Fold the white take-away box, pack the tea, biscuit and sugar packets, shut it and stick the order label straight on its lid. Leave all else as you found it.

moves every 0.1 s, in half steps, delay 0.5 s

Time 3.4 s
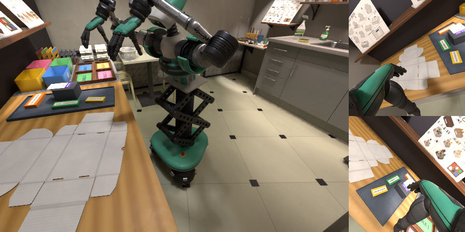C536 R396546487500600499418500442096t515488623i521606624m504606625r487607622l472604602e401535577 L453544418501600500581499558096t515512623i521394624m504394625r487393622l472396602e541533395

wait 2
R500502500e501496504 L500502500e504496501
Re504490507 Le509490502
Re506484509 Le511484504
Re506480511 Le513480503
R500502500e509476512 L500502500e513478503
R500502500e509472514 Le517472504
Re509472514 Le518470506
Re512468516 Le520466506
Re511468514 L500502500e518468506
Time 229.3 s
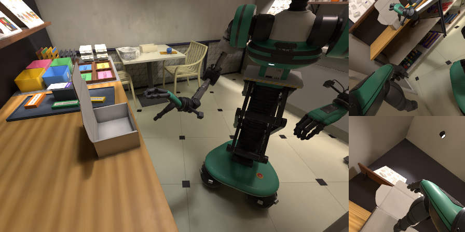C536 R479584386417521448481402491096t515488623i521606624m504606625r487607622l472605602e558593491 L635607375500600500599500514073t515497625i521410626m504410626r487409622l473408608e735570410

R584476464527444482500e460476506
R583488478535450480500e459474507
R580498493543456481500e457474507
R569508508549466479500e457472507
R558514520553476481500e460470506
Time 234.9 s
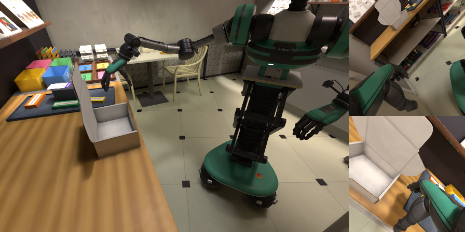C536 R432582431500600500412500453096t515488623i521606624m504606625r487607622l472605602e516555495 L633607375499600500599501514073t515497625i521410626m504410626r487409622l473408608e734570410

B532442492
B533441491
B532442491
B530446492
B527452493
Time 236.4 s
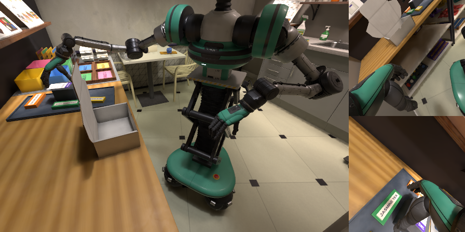C536 R353584444501600500409501459096t515488623i521606624m504606625r487607622l472605602e442555502 L550607374500600500600500507073t515497625i521410626m504410626r487409622l473408608e654570402

hold
hold
hold
hold
R501508496500504500500
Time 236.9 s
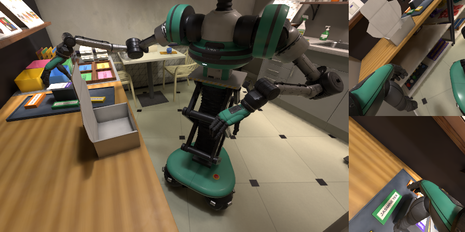C536 R353584444500600500409500459096t515488623i521606624m504606625r487607622l472605602e442555503 L551607374500600500600500507073t515497625i521410626m504410626r487409622l473408608e653570402

R502514491500508500500
R504518489500512500500
R504516491500512500500
R506516491500510500500
R504518489500510500500
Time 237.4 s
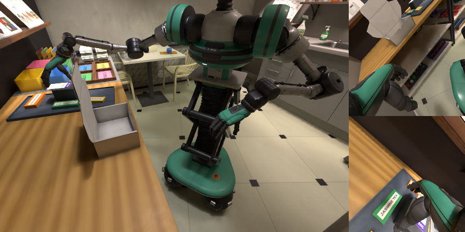C536 R354583444500600500409500459096t515488623i521606624m504606625r487607622l472605602e442555503 L551607374500600500600500507073t515497625i521410626m504410626r487409622l473408608e654570402

R504518489500510500500
R504514491500510502500
R503510493500506502500
hold
hold
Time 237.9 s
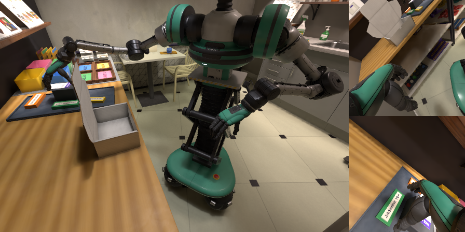C536 R355588441500600500405500468096t515488623i521606624m504606625r487607622l472605602e443557501 L551607374500600500600500507073t515497625i521410626m504410626r487409622l473408608e654570402

hold
hold
R500498502
R501498504
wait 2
R500498500
hold
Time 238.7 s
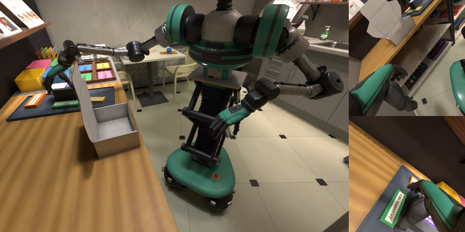C536 R355591439500600500404500473096t515488623i521606624m504606625r487607622l472605602e443559499 L551607374500600500600500507073t515497625i521410626m504410626r487409622l473408608e654570402

hold
Rt500497499i500505498m500502499r500500499
Rt499489495i500513493m500509495r500505497l500502499
Rt499482490i500517490m500517490r500513492l499507495
Rt503481486i500519485m500518488r500516490l498515488
Rt501487489i500515487m500511491r500515489l498516485
Rt501493493m500509492l499511489
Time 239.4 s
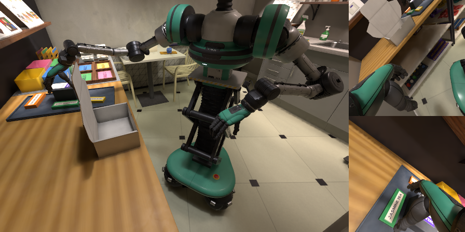C536 R355591440500600500404500473096t515488623i521606624m504606625r487607622l472605602e443559500 L551607374500600500600500507073t515497625i521410626m504410626r487409622l473408608e654570402

Rt497497497m500505495r500508493
Rt499499498l500504496
R500504500500502500500t500502502i500497502m500498502r500500499
R498524492500504500500t501502501i500497502m500499501r500498502
R495546485500506500500m500498502
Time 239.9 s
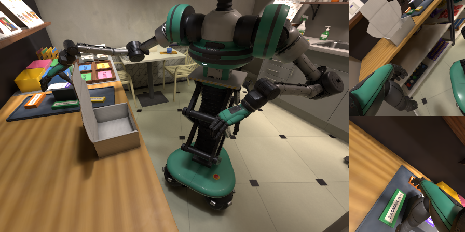C536 R355591440500600500404500473096t516465608i521628609m504626612r487625610l470619590e443559500 L551607374500600500600500507073t515497625i521410626m504410626r487409622l473408608e654570402

R496560489t500502501i500499501m500499500
R499564494500502500500t500505504i500498502m500498501
R500564500t499500500i501500500m500499500
R502562502t500499499i500501499
R502550502i500501499
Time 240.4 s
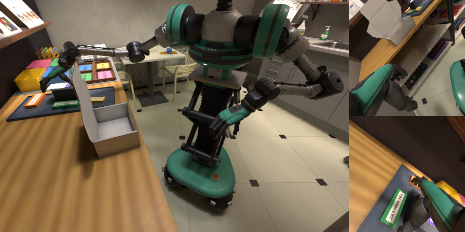C536 R355594439500600500403500475096t515465608i521627609m504629610r487629606l470623586e444560499 L551607374500600500600500507073t515497625i521410626m504410626r487409622l473408608e654570402

R502536500t500499500
R500518500m500501500
hold
hold
hold
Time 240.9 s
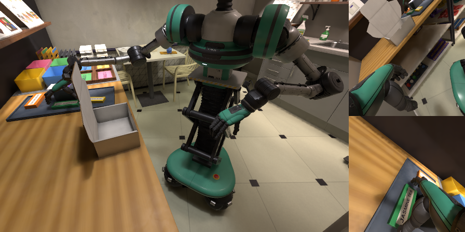C536 R355610438500600500403500477096t515467609i521627609m504627610r487628607l470623586e446565495 L551607374500600500600500507073t515497625i521410626m504410626r487409622l473408608e654570402

Rt500506505i500495505m500495505r500494505l501496504
Rt500511508i500489509m500489509r500488509l502491509
Rt500512508m500488509r500487509l502491509
Rt500507504i500503497m500487508r500488507l501492508
Rt501500500i500497501m500501498r500499500l500497503
Rt500502500i500495502m500502497r500498500
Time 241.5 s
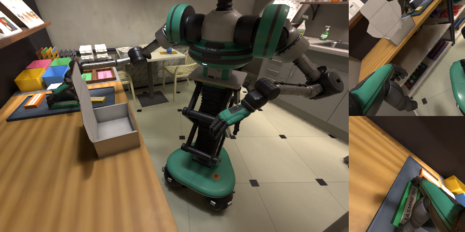C536 R355614438500600500403500477096t515466609i521627609m504628610r487628607l470623586e447566495 L551607374500600500600500507073t515497625i521410626m504410626r487409622l473408608e654570402

Rt499506503i500491505m500502497
Ri500494503m500498500r501500500
Rt498509504i500491505m500494503l500496503
hold
Rt499509504i500490505r500499500
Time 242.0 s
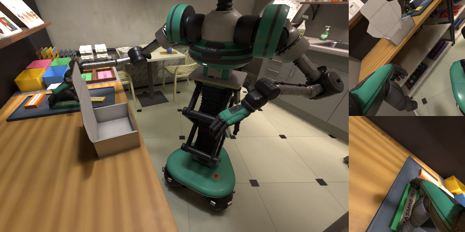C536 R354614438500600500403500477096t516472614i521621615m504619618r487618615l472612597e446566495 L551607374500600500600500507073t515497625i521410626m504410626r487409622l473408608e654570402

hold
hold
R500474500
R498442500
R496410501
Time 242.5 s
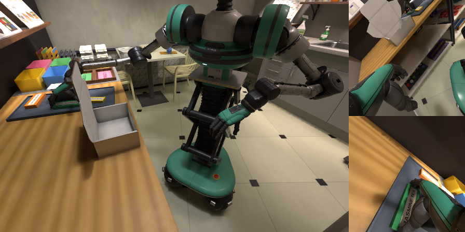C536 R354613438500600500403500477096t515476616i521619617m504618618r488619615l472609599e447566495 L551607374500600500600500507073t515497625i521410626m504410626r487409622l473408608e654570402

R502400500
R519404504500494500500
R539422512500486498500t499506502m500495502
R569450524500474498500
R595470531500464498500
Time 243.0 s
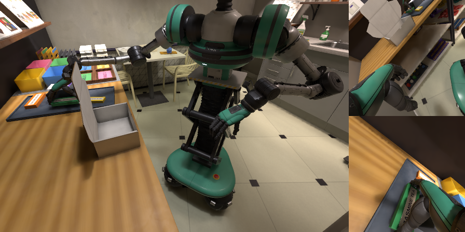C536 R354606438500600500403500477096t515476617i521618617m504618618r488618614l472609599e446565496 L551607374500600500600500507073t515497625i521410626m504410626r487409622l473408608e654570402

R610482536500458498500
R612482537500458498500
R612482537501458496500
R614480537501458496500
R612482536502458498500
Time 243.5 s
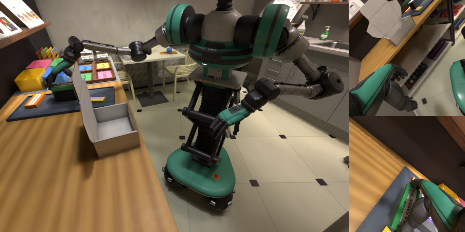C536 R365587441499600500407499464096t515477617i521619617m504618619r488618614l472609599e446560505 L551608374500600500600500507073t515497625i521410626m504410626r487409622l473408608e654570402

R609484530500458498500
R601486513499458496500
R592492493501458496500
R579498467502456498500t498504501i499489504m501495501
R566504447500456498500
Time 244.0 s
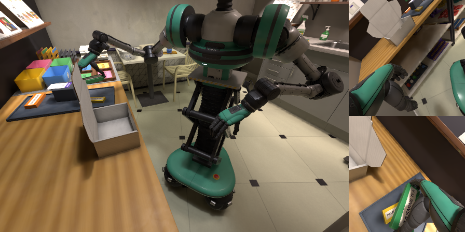C536 R395581450499600500427499432096t515477617i521619617m504618619r488618614l472609599e462569522 L551607374500600500600500507073t515497625i521410626m504410626r487409622l473408608e654570402

R553508423499458496500
R545512403500458498500
R538516390500458498500
R535518386498458498500
R535518386498460498500
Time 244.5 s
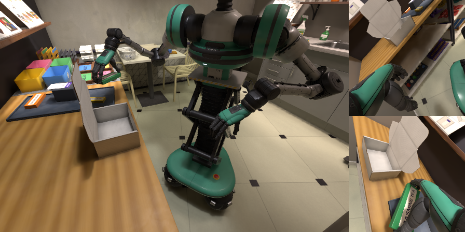C536 R417579450499600500454500411096t515477617i521618617m504618619r488618614l472609599e473574527 L551607374500600500600500507073t515497625i521410626m504410626r487409622l473408608e654570402

R537516386498460500500
R535516384496458501500e446484411
R535516384496458499500e467510393
R537516384496458499500e484526379
R537516388496460499500t498502500i500489505m500494502
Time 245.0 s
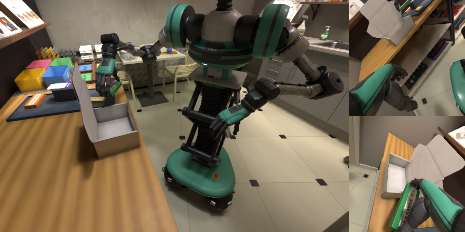C536 R430583422500600501494501400096t515478617i521618617m504618619r488618614l472609599e459568520 L551607374500600500600500507073t515497625i521410626m504410626r487409622l473408608e654570402

R527510423498474500500
R511502467498490500500
hold
hold
R496530499
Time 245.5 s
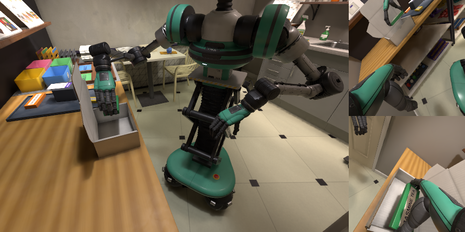C536 R439588393500600501532501405096t515478617i521618617m504618619r488618614l472609599e446565495 L551608374500600500600500507073t515497625i521410626m504410626r487409622l473408608e654570402

R491562496
R493576497
R496570499
R498568500
R500566500
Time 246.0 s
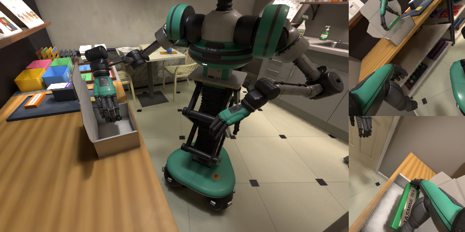C536 R441589386500600500539500408096t515478617i522619617m504618619r488619614l472609599e446567484 L551607374500600500600500507073t515497625i521410626m504410626r487409622l473408608e654570402

R500554500
R500540500
R500522502
Ri499488505r500498501
hold
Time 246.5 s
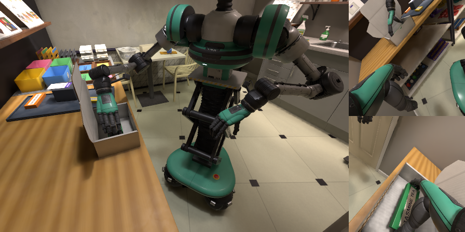C536 R439608385501600500539500408096t515478617i522619617m504618619r488619614l472609599e450572485 L551607374500600500600500507073t515497625i521410626m504410626r487409622l473408608e654570402

hold
Rt497502501i500491504m500496502
Rt499501500i500497501m500499500r500499500
Rt499500500i500501500m500500499r500501500
Rt498499499i500501499m500501499r500502499l500501499
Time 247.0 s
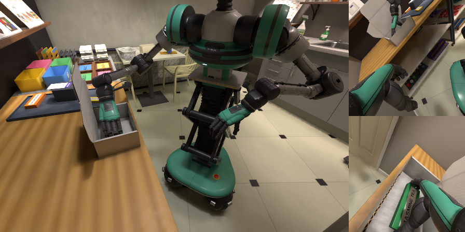C536 R439615385500600500539499408096t515477617i521618617m504618619r488618614l472609599e452574486 L551607374500600500600500507073t515497625i521410626m504410626r487409622l473408608e654570402

Rt499498499i500501499m500501499r500502498l500503498
Rt501497498i500501499m500502499r500502498
Rt500496497i500502497m500503497r500503497l500503497
Rt500496497i500502498r500502499
Rt500498499m500501499r501500500l500502498
Ri499500500r500499501l500504496
Ri500499501l499509493
hold
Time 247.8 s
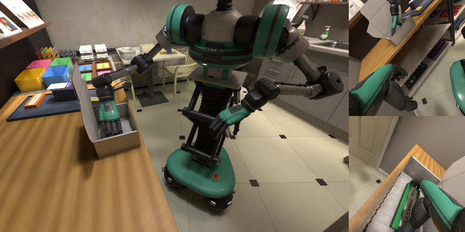C536 R439615386500600500539500408096t515474615i522622615m504621617r487622612l472612597e452574486 L551607374500600500600500507073t515497625i521410626m504410626r487409622l473408608e654570402

Ri500499501r500501500
hold
hold
R500466500
R502432500
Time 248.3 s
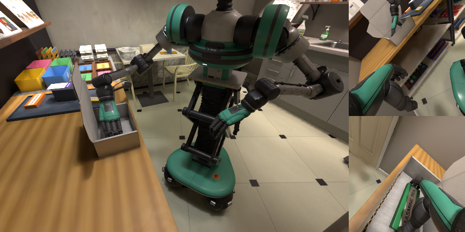C536 R439615385500600500539500408096t515472614i521623613m504623615r488622612l472615594e452574486 L551607374500600500600500507073t515497625i521410626m504410626r487409622l473408608e654570402

R506404501
R508400509t500501500i500498501m500499500r500498501l500500499
R496414531500508500500m500498501
R482440559500516500500t500502501i500497502m500497502r500497502l500499501
R467468585500524498500t500502501i500498501m500499500
R456484601502528498500t501506503i500497502m500499500r500496503l500499501
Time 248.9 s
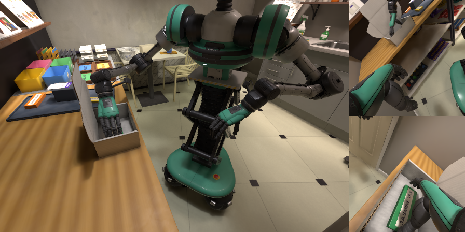C536 R439608385500600500539500408096t515472614i521622614m504623615r488623612l472618592e450572486 L551607374500600500600500507073t515497625i521410626m504410626r487409622l473408608e654570402

R452492610502530500500t501503502i500497502m500497503r500497502e519474608
R452494610502530500500t501500500i500499500m500500501r500496503l500497502e537492598
R452496610502532500500t500503502i500497501m500498501e552512581
R450494611502532500500t500500501i500496503m500496503r500496502l500497503
R450496609502532500500t500503502i500498502m500495503
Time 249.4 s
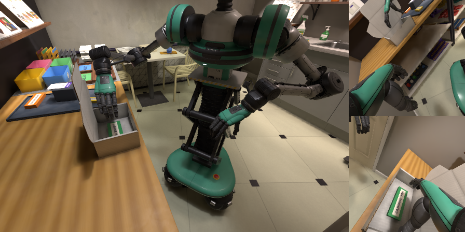C536 R437589397500600499529499404096t515474615i521619616m504620616r488620613l472615594e446565497 L551608374500600500600500507073t515497625i521410626m504410626r487409622l473408608e654570402

R446496603504530499500i500498502m500495503r500496502l500496503
R438498591504530499500t500503502i500496503m500495503
R428500577502530500500t500503502m500496503r500496502l500497502
R419502560502530500500i500495503m500496503
R410504546502532500500t500505503i500495503m500495503r500496502l500497502
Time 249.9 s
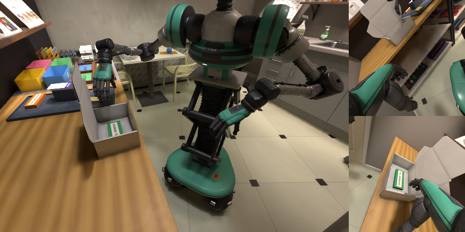C536 R425587425500600499502499400096t515479618i521615618m504618618r488615617l472612596e457565521 L551608374500600500600500507073t515497625i521410626m504410626r487409622l473408608e654570402

R400504527502530502500t500505503
R393504515502530502500t500503501i500497501m500498500r500497501l500497502
R389504505502530502500t500507502i500495502m500496500
R388506501502530502500t500504502i500498501r500497501l500498501
R386506502500530502500i500499500m500499500l500498501
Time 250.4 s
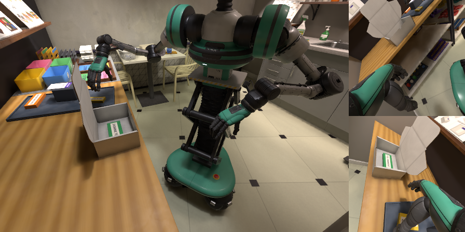C536 R408586447501600499474499403096t515482620i521610622m504610624r488610620l472607600e466568527 L551607374500600500600500507073t515497625i521410626m504410626r487409622l473408608e654570402

R394506502500528502500t500498500m500499500l500501500e450450468
R431504502500518502500t500501500m500499500l500499501
R474500501i500504499l500498501
Rl500498501
hold
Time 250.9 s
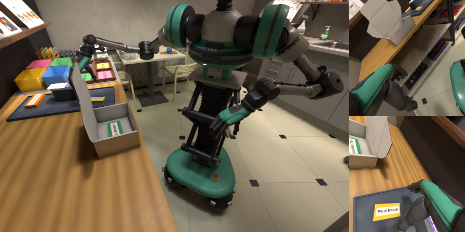C536 R380587451501600500449501414096t515490623i521602625m504604625r488605621l472604602e454561521 L551607374500600500600500507073t515497625i521410626m504410626r487409622l473408608e654570402

B500499500
B504492500
B510479500
B517465499
B521455499
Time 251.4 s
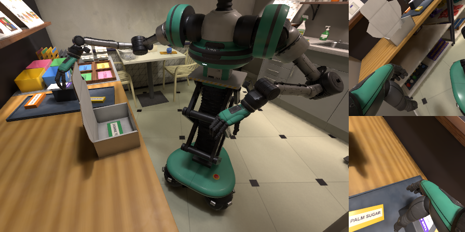C536 R365588451501600500438501421096t515491624i521601626m504603625r488604622l472601604e447554516 L551608374500600500600500507073t515497625i521410626m504410626r487409622l473408608e654570402

Rt501499500 B523451499
R494504501500500500500t500499500 B523452499
B520458499
R508492498 B514469500
B507484500
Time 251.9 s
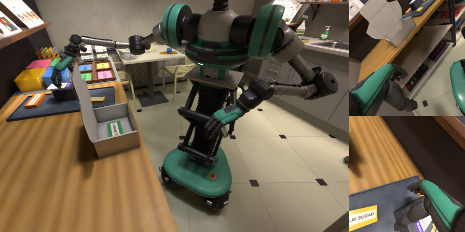C536 R358586452500600500438500421096t515491624i521603625m504603625r488604622l472602604e439554517 L544608375499600500600501507073t515497625i521410626m504410626r487409622l473408608e645570403

hold
hold
hold
hold
hold
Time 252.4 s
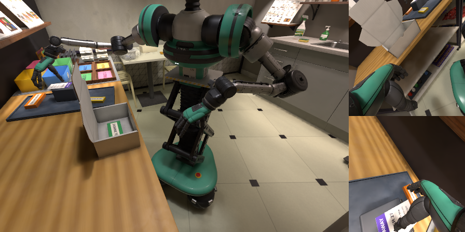C536 R331589455501600500438501421096t515491624i521603625m504603625r488604622l472602604e414554520 L516608378500600500600500507073t515497625i521410626m504410626r487409622l473408608e620570405

hold
hold
hold
hold
hold
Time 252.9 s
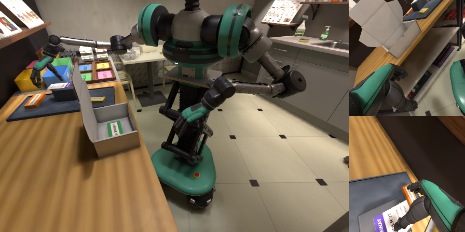C536 R331587455500600500438500421096t515491624i521603625m504603625r488604622l472602604e413554520 L517607378499600500600501507073t515497625i521410626m504410626r487409622l473408608e619570406

R466504495500520500500t500504500i500498500m500496500r500497500l500502499
R436506489500540500500t500503501i501500500m500499500r500494500l500498501
R420504488500548502500t500508502i500497501m500497500r500494500l500495503
R420506488500550502500t500504500i500496500m500496500r500498500l500500501
R418504489501550504500t500502499m500495500r500496500l500498501
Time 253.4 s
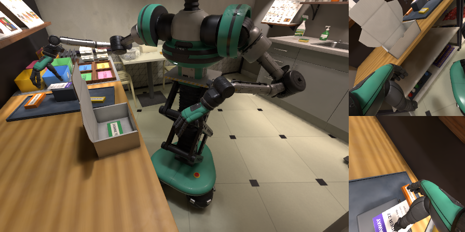C536 R331588456500600500438500421096t515491624i521603625m504603625r488604622l472602604e413554520 L516607378500600500600500507073t515497625i521410626m504410626r487409622l473408608e619570406

R426504487501546504500t499500499i500498499m500495500l500496502
R453502490501528504500t499502499i500497499m500496500r500496500l500495502
R482500494500512502500t500501500i500501500m500499500
Rt500506500i500498500m500499500
Rt500501500i500497500m500499500
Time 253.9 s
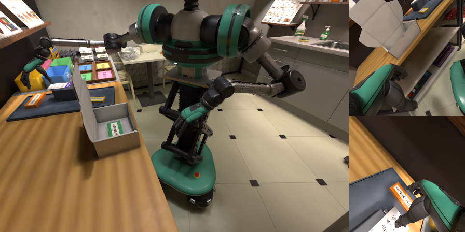C536 R316589454501600500417501444086t515498626i521599626m504599625r488598622l472600605e406549511 L516607378500600500600500507073t515497625i521410626m504410626r487409622l473408608e619570406

R498504500t500504500i500496500
R490532500500508502500t500499500i500499500
R482564500500514502500
R486582501500512502500
R496582501
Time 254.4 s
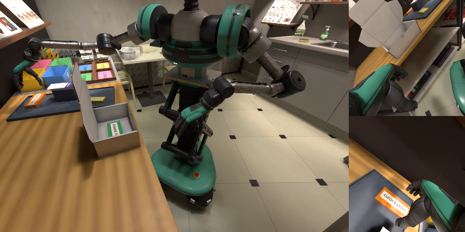C536 R305590452501600500407501464080t515500624i521596625m504594625r488594622l472594607e403549498 L516607378500600500600500507073t515497625i521410626m504410626r487409622l473408608e619570406

R500570502
R500552500
R500528500
hold
hold
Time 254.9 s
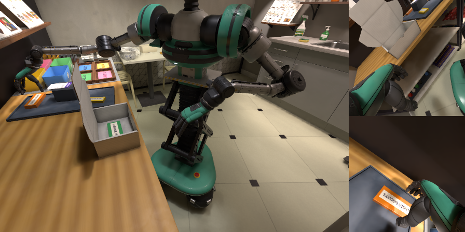C536 R303601452500600500404500471077t515501624i521593625m504593625r488594622l472594607e403551493 L516607378500600500600500507073t515497625i521410626m504410626r487409622l473408608e619570406

Rt500502500i500497500m500497500r500498500l500491502
Rt500508500i500492500m500491500r500493500l500489502
Rt500511500i500488500m500488500r499489500l500490502
Rt500511500i500488500m500488500r499489500l500493500
Rt500510500i500495500m500489500r500490500l500495500
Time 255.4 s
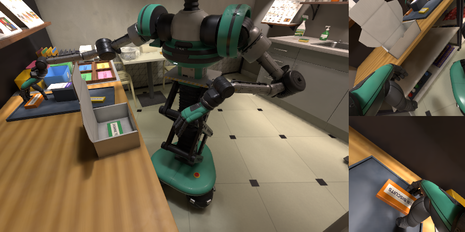C536 R302612452499600500404499471077t515501624i521593625m504593625r488594622l472594607e404554489 L516607378500600500600500507073t515497625i521410626m504410626r487409622l473408608e619570406

Rt500499500i501500500m500501500r500496500l500499500
Rt500502500i500499500m500503500
Rt500507499i500496500m500502500
Rt500508499m500499500r500498499
Rt501511499i500492499m500495500l500498500
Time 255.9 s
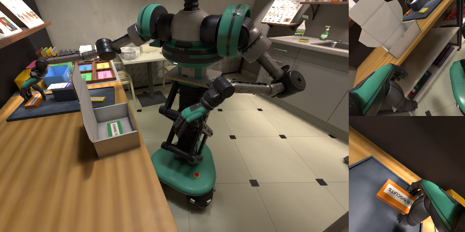C536 R302612452499600500404499471056t515511625i521582625m504583625r487583622l472582609e404554490 L516607378500600500600500507073t515497625i521410626m504410626r487409622l473408608e619570406

Rt500510499i500491499m500495500l500496500
Rt500510499l500496500
Rt500511499l501497500
R502496500
R502472500l501500500
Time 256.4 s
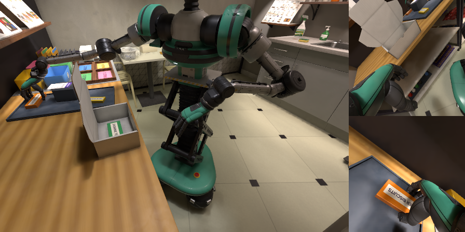C536 R302612452499600500404499471052t515514624i521581626m504583625r487580622l472581609e404554489 L516607378500600500600500507073t515497625i521410626m504410626r487409622l473408608e619570406

R500442500
R498412500
R504398499
R522406497
R538430496l499500500
R530462498
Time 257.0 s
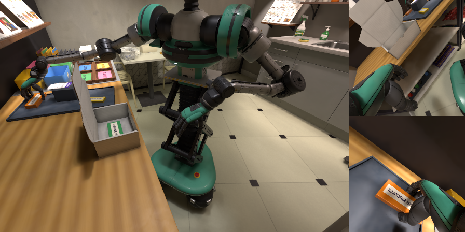C536 R303611452499600500404499471050t516514624i521579625m504580625r487580621l473577609e404554491 L516608378500600500600500507073t515497625i521410626m504410626r487409622l473408608e619570406

R512484499
R502498500
hold
hold
hold
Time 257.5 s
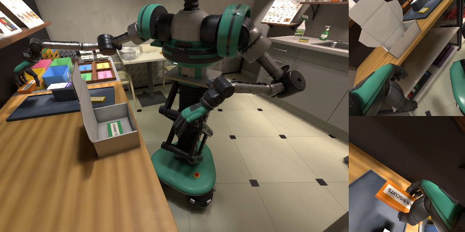C536 R307589452499600500404499471050t515514624i521579625m504580625r487580621l473577609e404550501 L516607378500600500600500507073t515497625i521410626m504410626r487409622l473408608e619570405

B496499500
B486498500
B471496501
B457495501
R507492513 B447493501
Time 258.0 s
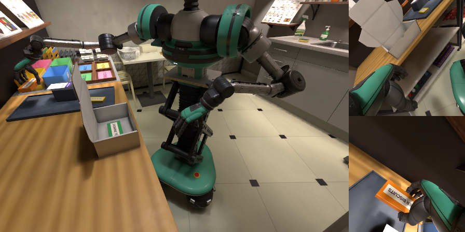C536 R308587451499600500404499471050t515514624i521579625m504580625r487580621l472577609e404549502 L516607378500600500600500507073t515497625i521410626m504410626r487409622l473408608e619570406

B442492501
B443492501
B448493501
B457495501
B470496500
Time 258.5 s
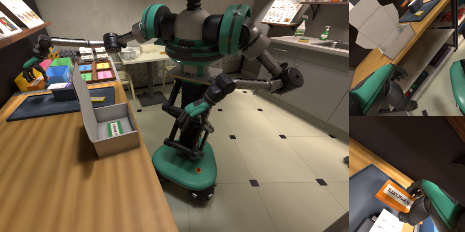C536 R314588463500600501404500471050t515514624i521579625m504580625r487580621l472577609e408549512 L521608390500600500600500507073t515497625i521410626m504410626r487409622l473408608e623570416

B486498500
Rt499511498m500497499l501499500
hold
hold
hold
